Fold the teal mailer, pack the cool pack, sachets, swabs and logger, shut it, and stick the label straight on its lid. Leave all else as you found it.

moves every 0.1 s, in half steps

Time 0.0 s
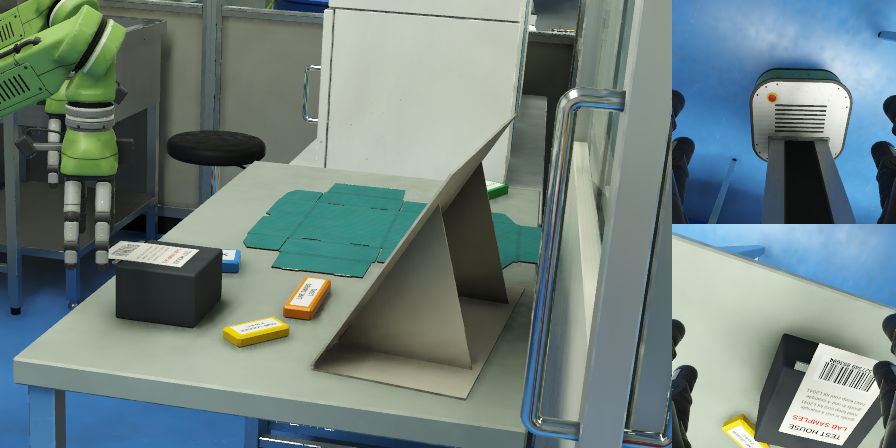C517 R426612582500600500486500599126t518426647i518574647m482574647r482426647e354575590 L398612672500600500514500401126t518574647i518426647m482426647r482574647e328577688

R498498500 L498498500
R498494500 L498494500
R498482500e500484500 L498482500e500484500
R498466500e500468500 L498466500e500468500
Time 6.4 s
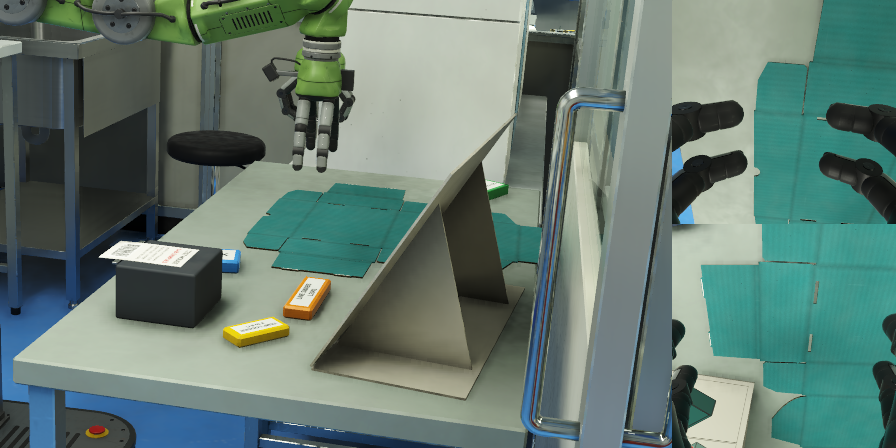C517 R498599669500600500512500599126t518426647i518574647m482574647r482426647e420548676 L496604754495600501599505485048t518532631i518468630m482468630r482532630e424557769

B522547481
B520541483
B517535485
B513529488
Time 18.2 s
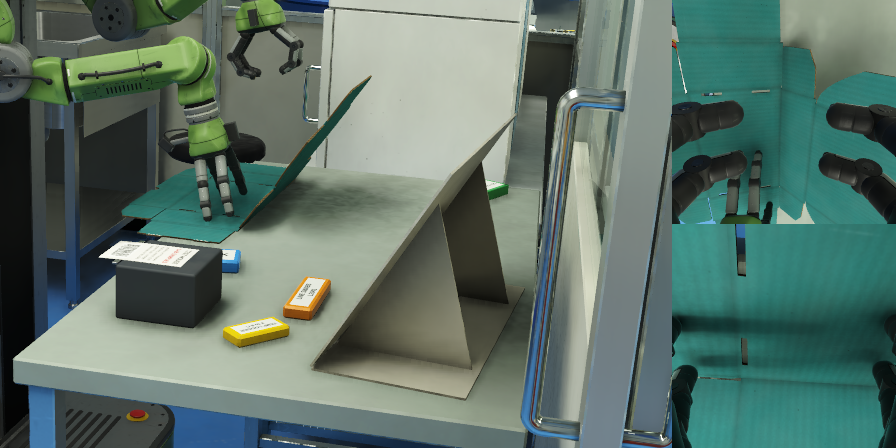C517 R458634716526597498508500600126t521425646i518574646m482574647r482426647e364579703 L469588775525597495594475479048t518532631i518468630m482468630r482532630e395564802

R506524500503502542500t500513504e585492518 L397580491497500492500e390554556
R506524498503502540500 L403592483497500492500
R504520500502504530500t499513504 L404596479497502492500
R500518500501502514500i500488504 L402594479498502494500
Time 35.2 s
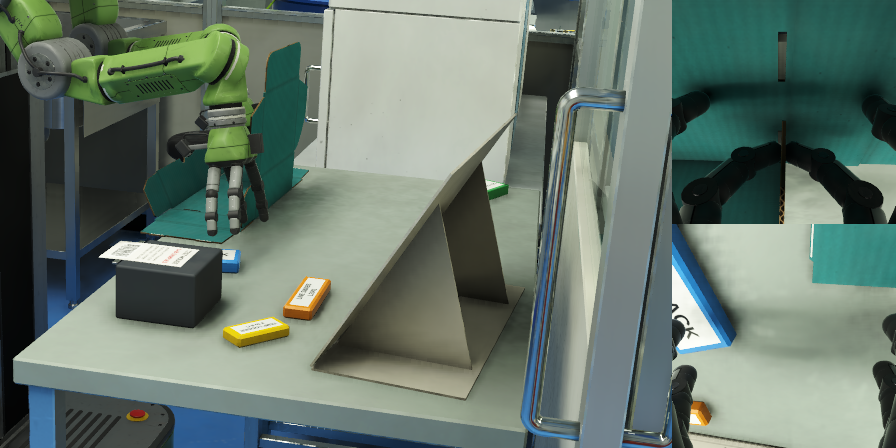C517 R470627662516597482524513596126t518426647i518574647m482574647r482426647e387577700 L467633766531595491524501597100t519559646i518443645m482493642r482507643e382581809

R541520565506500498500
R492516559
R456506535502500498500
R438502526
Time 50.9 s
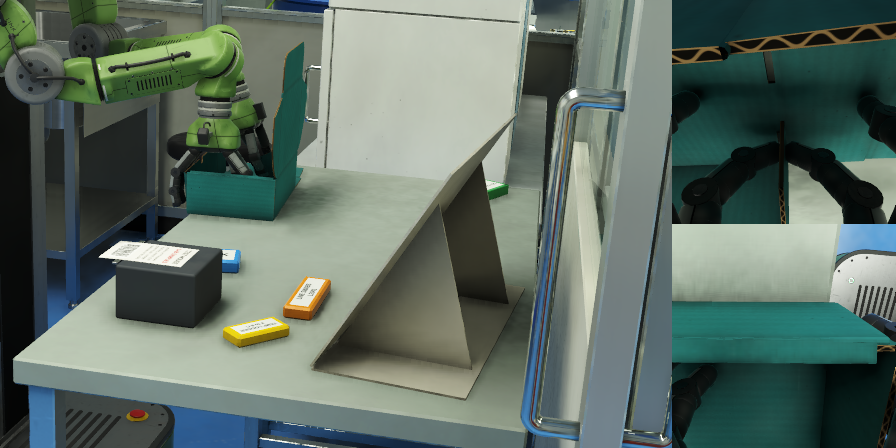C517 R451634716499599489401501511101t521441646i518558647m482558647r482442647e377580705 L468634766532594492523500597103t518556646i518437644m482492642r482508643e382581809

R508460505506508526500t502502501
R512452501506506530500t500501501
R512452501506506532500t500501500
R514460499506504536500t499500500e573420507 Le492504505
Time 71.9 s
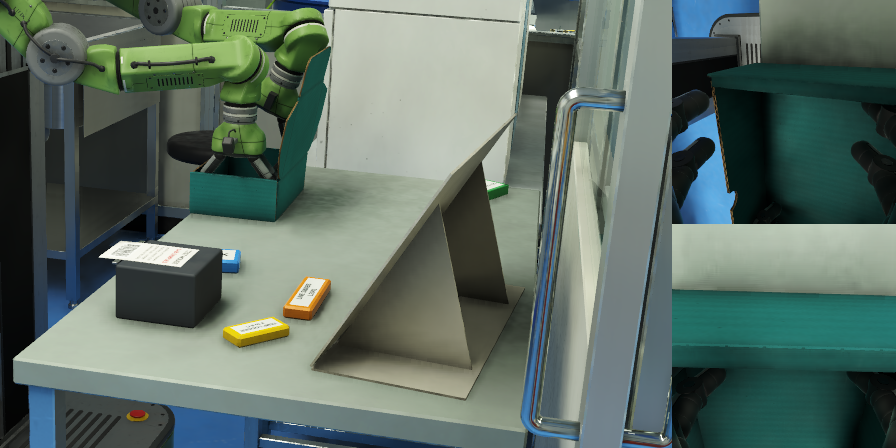C517 R462635716500600500401500513090t519447647i518552646m482554646r482448647e386571706 L467620758466593515590537479100t520559646i518442646m482441646r482559646e421558787

Ri500506501m500498500r500492500 L525506508496514500500t498501500
Ri500507501 L512510505t498501500
Rr500492500 L506516502498502498500
L502524500
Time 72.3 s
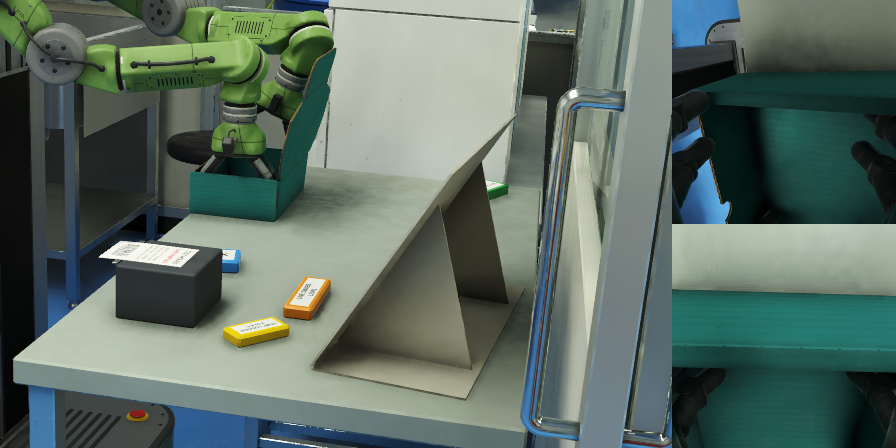C517 R462635716500600500401500513090t519447647i518552646m482553646r482448647e386571706 L469622759467593514589536473101t518559646i518442646m482441646r482559646e423559787

Rr500491500 L500528500
Ri500508501 L500530500
Rm500498501 L496536502
L496534502t501500500i500511503
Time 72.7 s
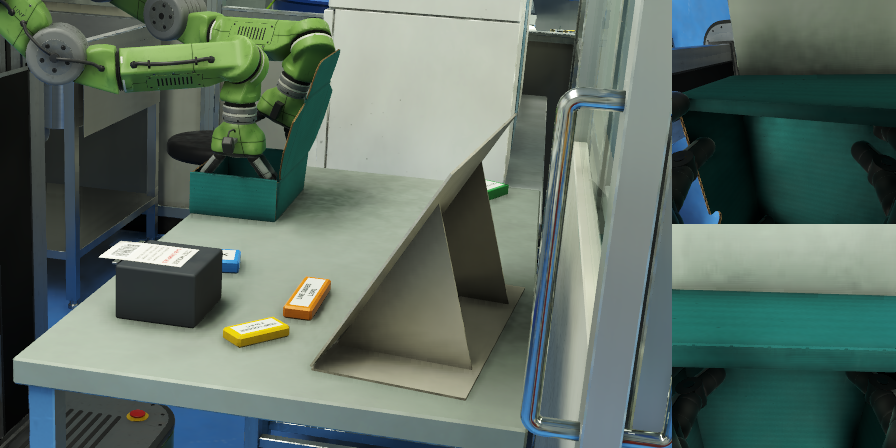C517 R462635716500600500401500513089t519447647i518552647m482553647r482448647e386571706 L470625759466593515589536473112t518558647i518430643m482441646r482559646e424561786

Ri500509501r500490500 L496534502500500500500i500515505
Li500520506
Ri500510501 Lt501503499i500520507
Rr500492499 Lt501497500i500523506m500510501r500490501
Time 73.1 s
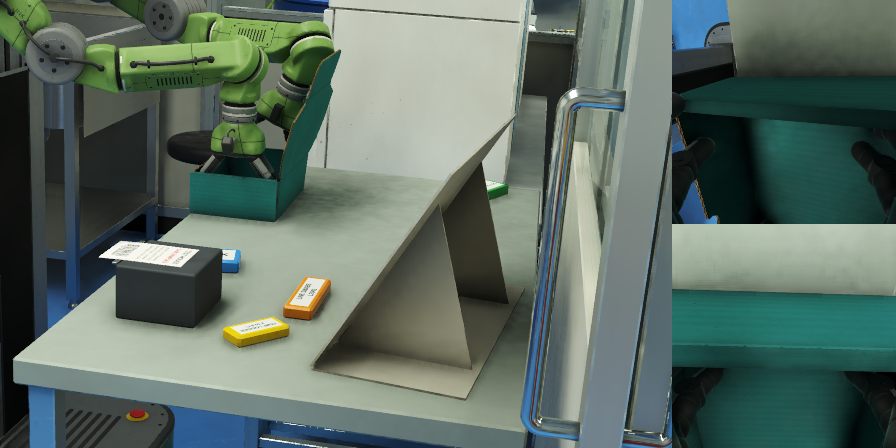C517 R462635716500600500401500513088t519447647i518551647m482552647r482446647e387571706 L470625759466593516589537473113t518557647i518428642m482442646r482558646e425561786

Ri500511500 Lt500489500i500532506m500521501r500479501
Ri500512500r500493499 L496518500498498498500t500481500i500542505m500530499r500470499
R492534497 L490494497500496496500t500485500i500540505m500519500r500481500
R490532499i500512500m500499500r500496500 L487470493497492490500t501492499i500535504m500506499r500493499
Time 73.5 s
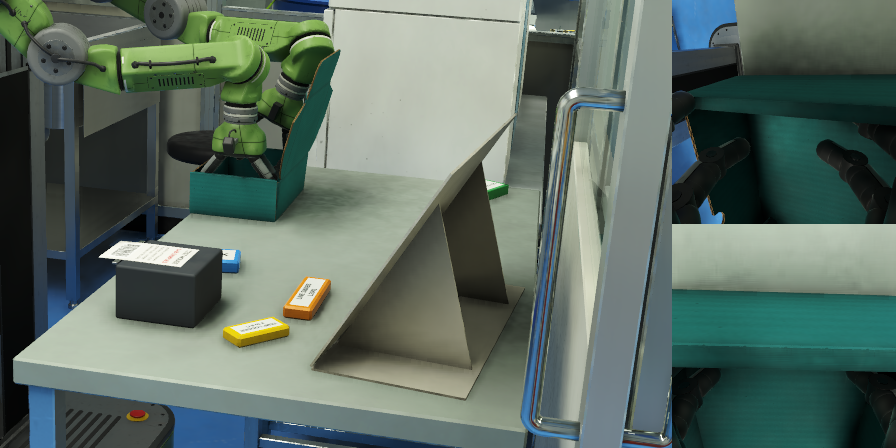C517 R462635716500600500401500513090t519447647i518552647m482553647r482444646e387571706 L468624759465592516589538474090t517543647i518437645m482468647r482532647e424560786

Rr500496500 L493460488492490478500t501501499i500525503m500493500r500506500
Rr500497500 L501462488490490473500t501509500i500510502m500484501r500516501
Ri500512500 L501468492488492469500t500506500i500496500m500486500r500515500
Rr500498500 L502472494486492467500t500508500i500489500m500485500r500516500
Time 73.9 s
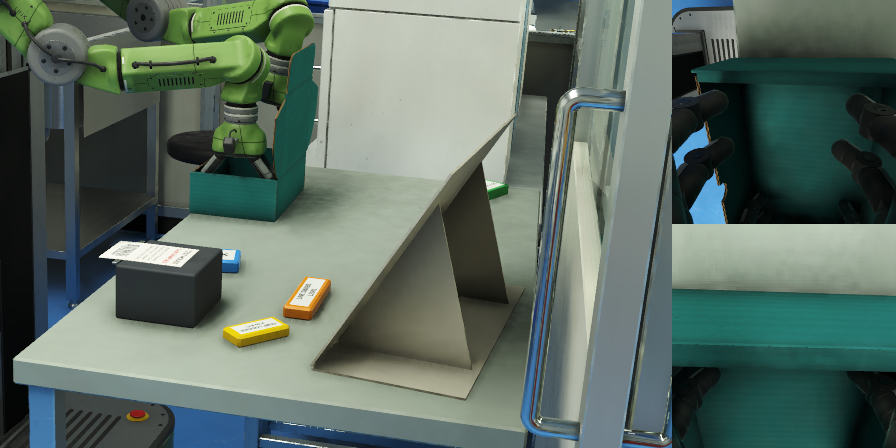C517 R462635716500600500401500512090t519447647i518553646m482554646r482444646e387571706 L469616757484599507596517478079t519549647i518454647m482454647r482546647e415562790

L502482496490494477500t500510499i500487499m500486499r500514499
Rr500499500 Lt500509500
Rr500499501 L502500498500500498500
Ri500512500m500498501r500500501 Li500498500
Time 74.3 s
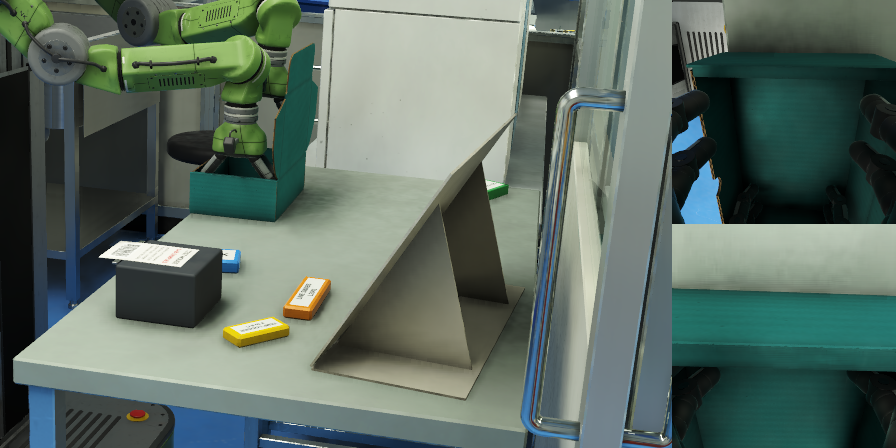C517 R463635716500600500401500512090t519447647i518553646m482554646r482445646e387571706 L469614756492600504597509479100t518558647i518442647m482442647r482557646e410565793

Rm500497501r500500501
R500500500500500500500r500501501
hold
Rm500499500r500503501
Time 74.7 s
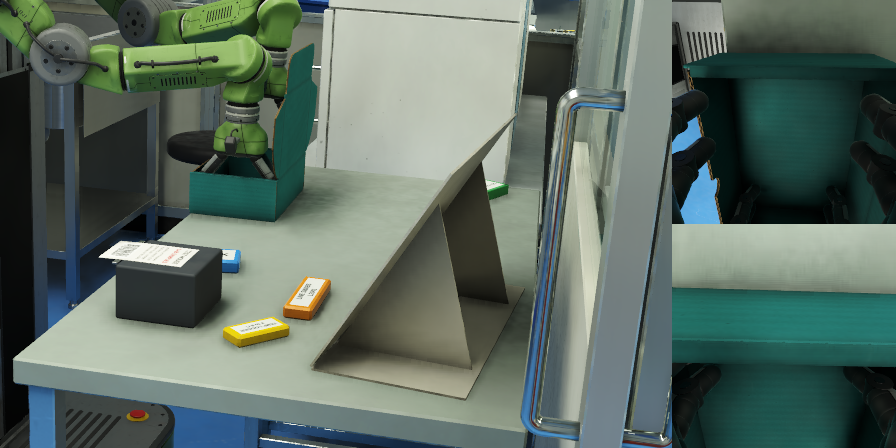C517 R463634716499600500401499512101t519447647i518564647m482551647r482445647e387571706 L470614756492600504597509479101t518558647i518442647m482442647r482558646e410565793

Ri500493500m500501499r500502500 L498498500
Ri500490500m500502499r500502500
Ri500491500
R498502500i500495500m500501500r500502500
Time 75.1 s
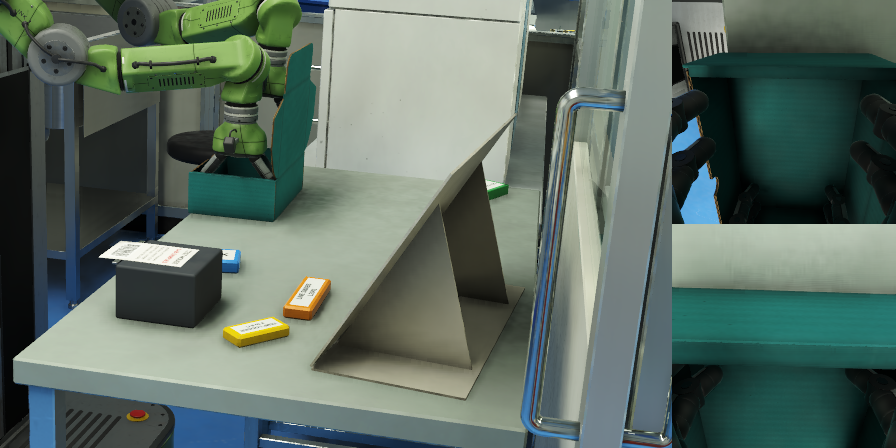C517 R463635716500600500401500512092t519447647i518555647m482553646r482446647e386571706 L469614756492600504597509479101t518558647i518442647m482442647r482558646e410565793

R494514498r500502500 L498494500495498492500
R488528499 L498488498493496482500
R486532499 L496490498493496486500
Ri500497501r500502501 L498496498498498494500
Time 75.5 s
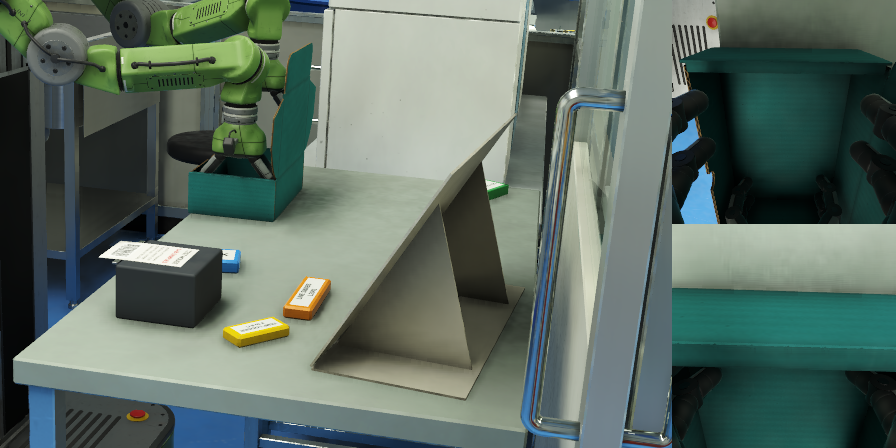C517 R462635716500600500401500512092t519446646i518554646m482552646r482445646e386571706 L469612756500600500598500481101t518558647i518442647m482442647r482558646e406567795

Rt500501500
Rr500504501
Ri500497502m500501502
Rr500505502
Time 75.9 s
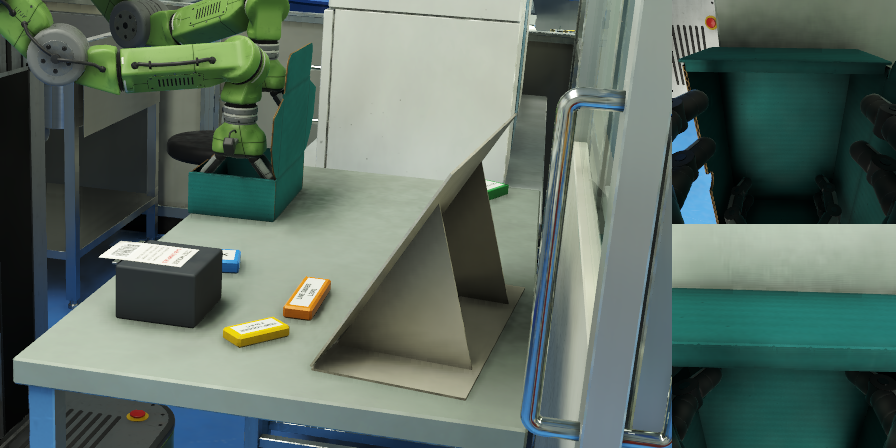C517 R462635716500600501401500512092t519446646i518554646m482553646r482445646e386572706 L469612756501600500598499481101t518558647i518442647m482442647r482558646e406567795

Rt499501500
Rr500505502 L502502500
hold
Ri500496501
Rt501500500m500502501r500506501
Ri500496502r500506502
R489532491r500507502 L499500492
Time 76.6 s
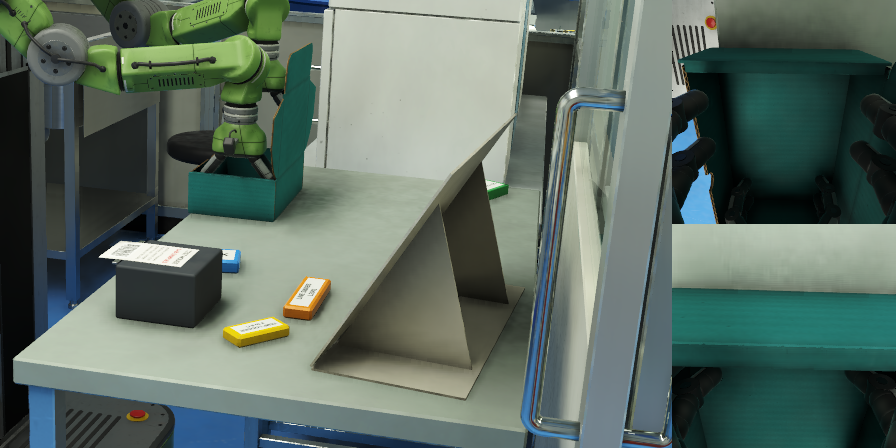C517 R463635716500600501401500512091t519447646i518554646m482552647r482446646e387572706 L469612756501600500598499481101t518558647i518442647m482442647r482558646e406567795

R490532471i500495502 L494498470
R493532450 L491498451
R496532440498500500500 L492496442
R496532438498500500500i500494501 L492496440
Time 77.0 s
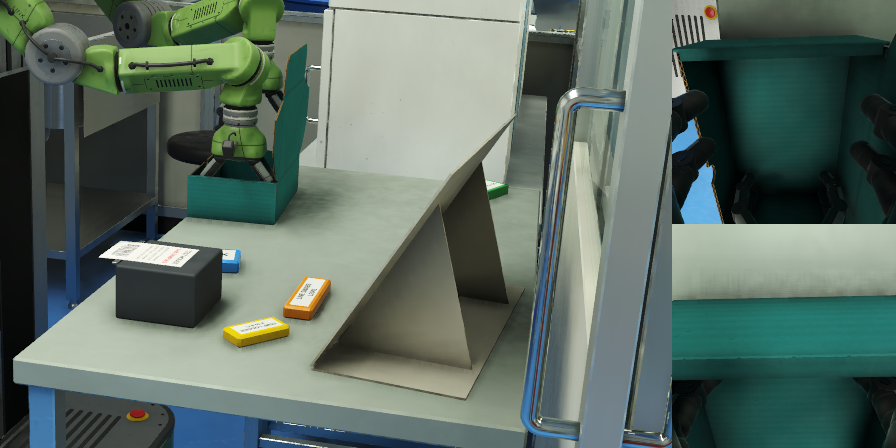C517 R463635708500600500401500513092t519447646i518555647m482556647r482447647e386571705 L467611747501600500598499481101t518558647i518442647m482442647r482558646e408567792

R498532438m500497500 L492496440
R498532440i500493501 L492496440
R498532440t499499500m500495501 L492496442
R498532440i500493502m500495501r500505501 L492496442
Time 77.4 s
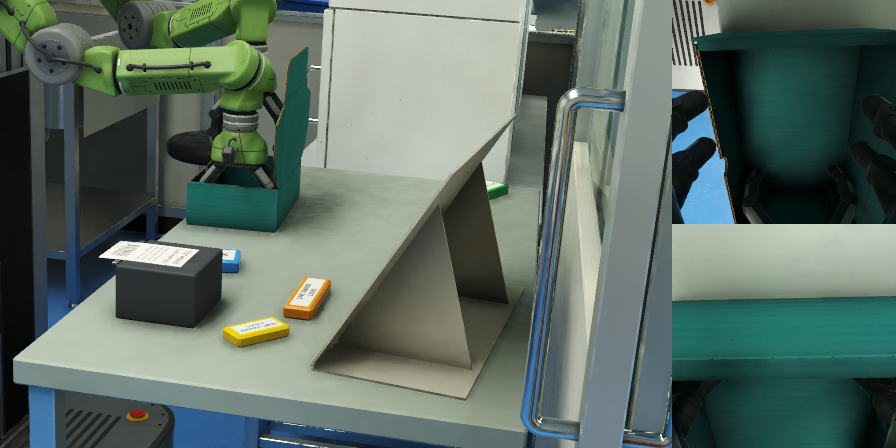C517 R464635697501600500401501513091t518447646i518554646m482556646r482447647e388571704 L465611735501600500598499481101t518558647i518442647m482442647r482558646e411567787

R498532440500502500500i500493502m500494501 L492496442
R496532440i500493502 L495498450
R498532438i500492502m500493501 L498500470
R498532444m500492501r500504501
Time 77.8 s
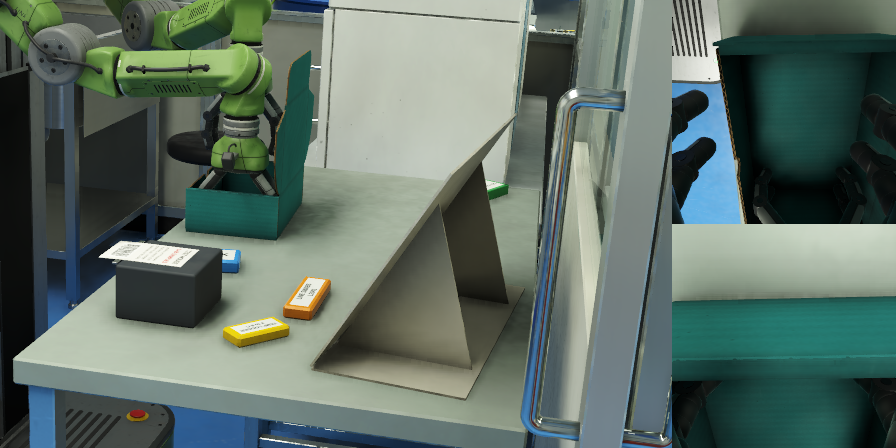C517 R465635687500600500401500514091t518447647i518554646m482556646r482448647e390571702 L463610727501600500598499481101t518558647i518442647m482442647r482558646e414566782

R496532464t501499500
Rm500491501
Ri500492502m500491501
hold
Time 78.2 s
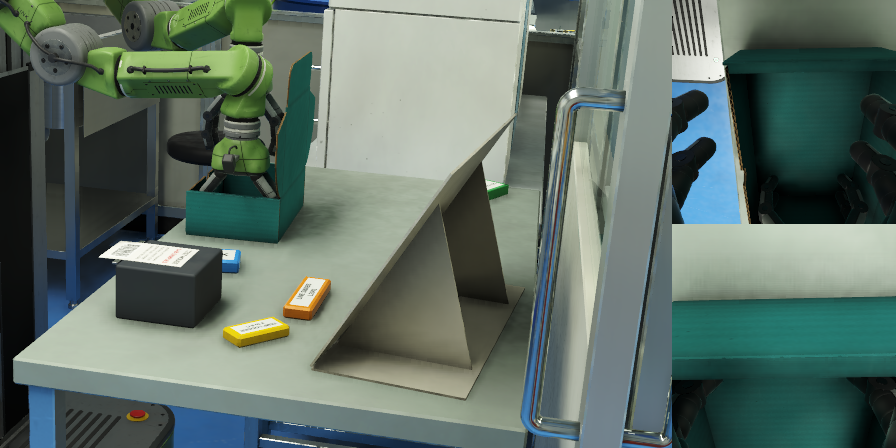C517 R466635684500600500401500514089t519446647i518552646m482551646r482448647e391571701 L464610727501600500598499481101t518558647i518442647m482442647r482558646e414566782

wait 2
Rt500501500m500497501r500503501
Ri500495501m500499501r500502501
hold
Ri500496501m500500501
Ri500497502m500499502
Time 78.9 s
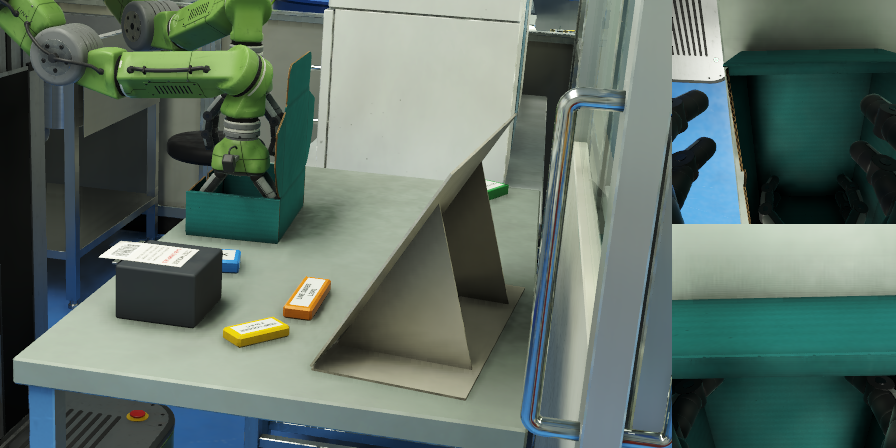C517 R466635683500600500401500514088t519447646i518550646m482551646r482448647e391571701 L464610727501600500598499481101t518558647i518442647m482442647r482558646e414566782

R490530499t500499501i500499502m500501502r500501501 L502502504
R488512499t499498501i500500502m500502502r500500501 L507500538
R486488501i500501501m500503501r500499501 L511500571
R488448507500500498500i500504501 L512498589
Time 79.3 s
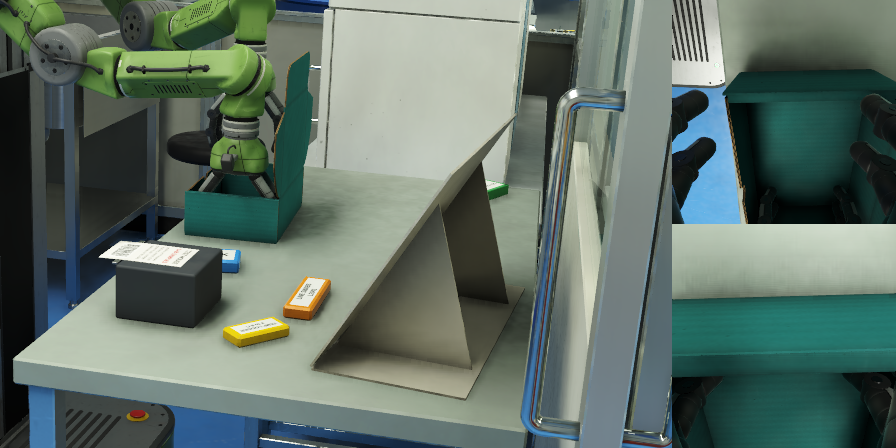C517 R464634683499600500401499514089t518445647i518550648m482552648r482447647e390570701 L465610735500600500598500481101t518558647i518442647m482442647r482558646e411567787

R495410514t500500499i500504499m500503499r500499500 L511496593
R495396518500502498500r500499499 L509496596
R495404512500506500500m500501499 L509498596
R489430489500522500500 L511500595
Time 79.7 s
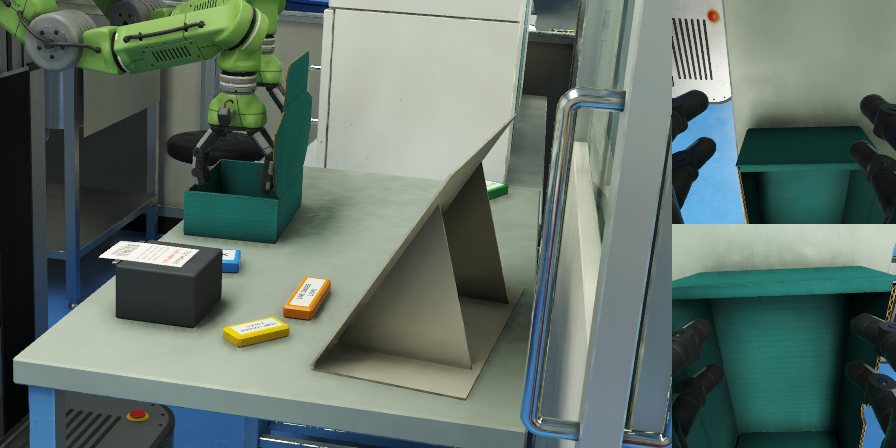C517 R464614686501600500401501516093t518445646i518554647m482554647r482446647e389564702 L468609755500600499598499481101t518558647i518442647m482442647r482558646e405567796

R479460461500540502500r500499500 L512500587
R470484438500554502500 L508500552
R465494428500562500500 L501500516
R463500424500564500500 L498500502
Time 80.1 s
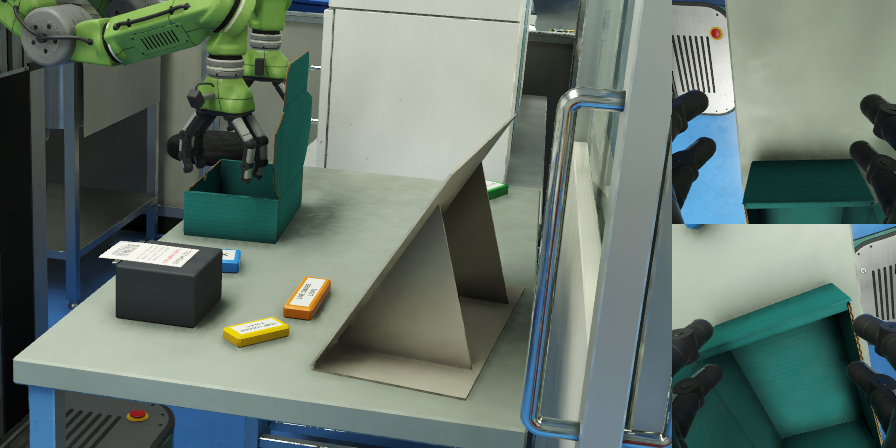C517 R458609674501600500414500551093t518445646i518554647m482554647r482445647e387563701 L469609767500600499598500481101t518558647i518442647m482442647r482558646e402566799

R463500424500564502500
R463500424498564502500e499500488
R463500426498566500500e501500486
R465500426498564500500
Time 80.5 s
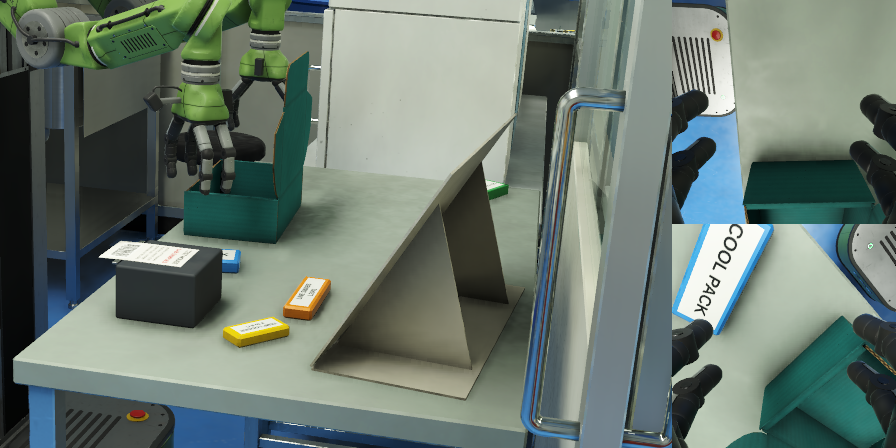C517 R450609658500600500449500586093t518445646i518554647m482554647r482445647e387564698 L469609767500600500598500481101t518558647i518442647m482442647r482558646e402566799

R465498426498564500500
R465498426500564500500
R465500432500560500500
R477498457498536502500
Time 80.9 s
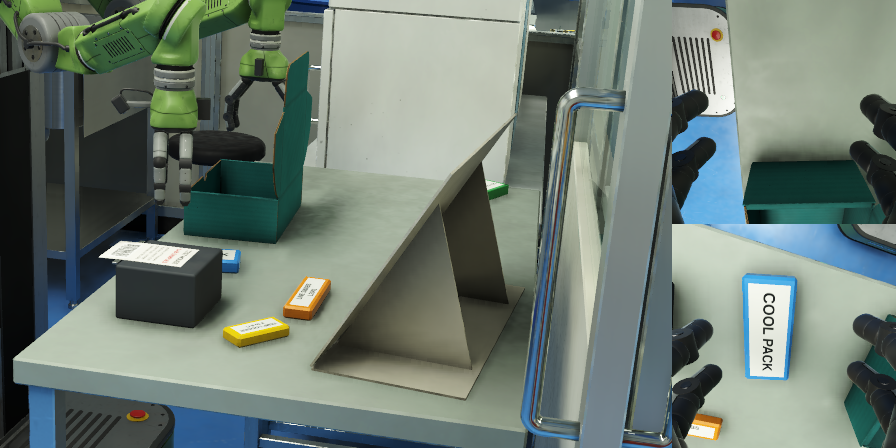C517 R443609642500600501494499600093t518445646i518554647m482554647r482445647e388565693 L469609767500600500598500481101t518558647i518442647m482442647r482558646e402566799

R491498487498512502500
hold
hold
hold
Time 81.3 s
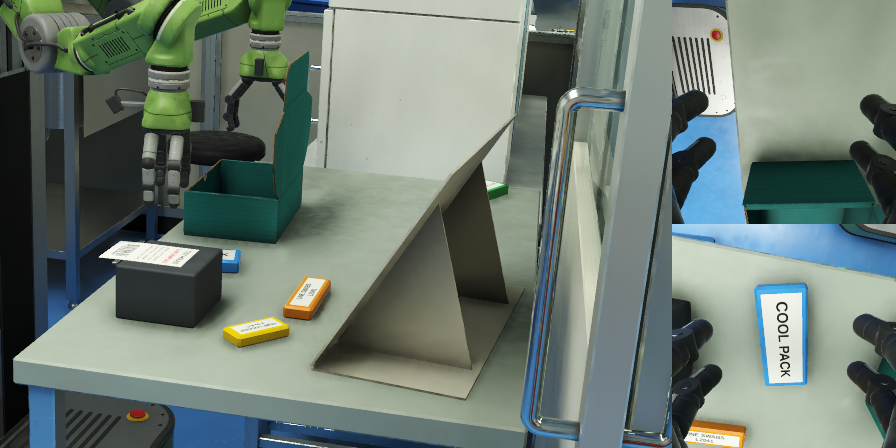C517 R442609640499600500499500600093t518445646i518554647m482554647r482445647e388565692 L469609767500600500598500481101t518558647i518442647m482442647r482558646e402566799

hold
R498498502 L496498502
hold
hold
hold
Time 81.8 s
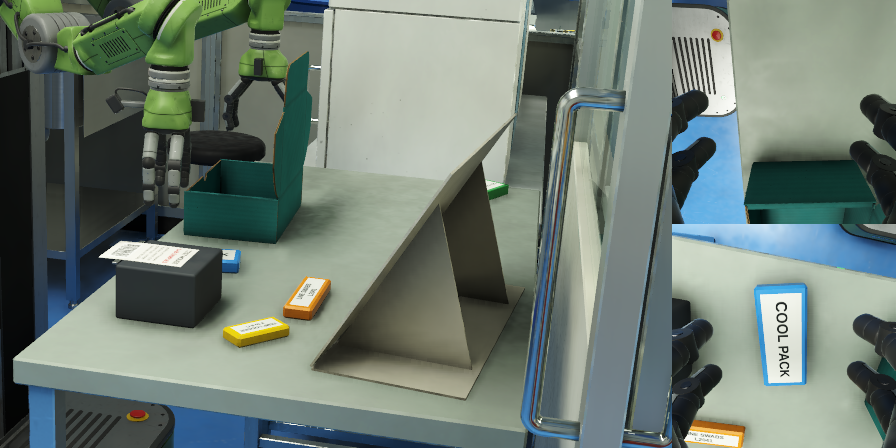C517 R442609640499600500499500600093t518445646i518554647m482554647r482445647e388565692 L469609767500600500598500481101t518558647i518442647m482442647r482558646e401566799

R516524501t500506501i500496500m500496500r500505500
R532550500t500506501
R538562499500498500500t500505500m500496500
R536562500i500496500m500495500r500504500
